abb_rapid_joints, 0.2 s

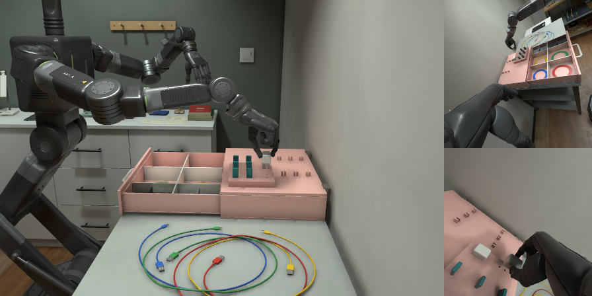R joints 73 32 -58 49 -127 53 -165, 723 -324 975, 12 0 -99, 99 0 12, 9, tips 15 30 124, 15 64 125, 6 44 64, -10 41 57, -22 41 52. L joints 60 49 -32 107 84 -90 -10, 458 214 1085, 0 0 -100, -57 82 0, 96, tips 15 12 123, 21 -106 124, 4 -106 125, -13 -107 122, -28 -104 102. Torso joints 328. Base. Camera 641 -1363 1324, -4 95 -31, 100 4 0
T_ROB_R: MoveAbsJ [73.4,31.6,-57.7,48.9,-126.7,53.3,-165.4], vmax, fine, tool0;
T_ROB_R: g_MoveTo 9.0;
T_ROB_R: Set_thumb [15.3,29.6,124.2];
T_ROB_R: Set_index [15.1,63.7,125.2];
T_ROB_R: Set_middle [6.5,43.5,63.8];
T_ROB_R: Set_ring [-9.7,41.2,57.1];
T_ROB_R: Set_little [-21.8,41.3,52.0];
T_ROB_L: MoveAbsJ [59.6,49.1,-32.2,106.9,84.4,-89.5,-9.7], vmax, fine, tool0;
T_ROB_L: g_MoveTo 96.0;
T_ROB_L: Set_thumb [15.0,12.0,123.1];
T_ROB_L: Set_index [21.1,-105.6,124.2];
T_ROB_L: Set_middle [4.0,-106.2,125.3];
T_ROB_L: Set_ring [-12.6,-106.9,121.5];
T_ROB_L: Set_little [-28.2,-104.4,102.2];
Set_torso [327.7];
Set_base [0.0,0.0,0.0];

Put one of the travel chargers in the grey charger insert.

T_ROB_R: MoveAbsJ [70.4,40.8,-56.5,67.0,-128.0,60.1,-157.7], vmax, fine, tool0;
T_ROB_R: g_MoveTo 0.0;
T_ROB_R: Set_thumb [16.3,41.0,120.3];
T_ROB_R: Set_index [17.4,51.6,121.2];
T_ROB_R: Set_middle [6.5,44.6,63.1];
T_ROB_R: Set_ring [-9.8,42.2,56.2];
T_ROB_R: Set_little [-21.8,42.3,51.1];
T_ROB_L: MoveAbsJ [59.7,49.1,-32.2,107.0,84.5,-89.6,-9.7], vmax, fine, tool0;
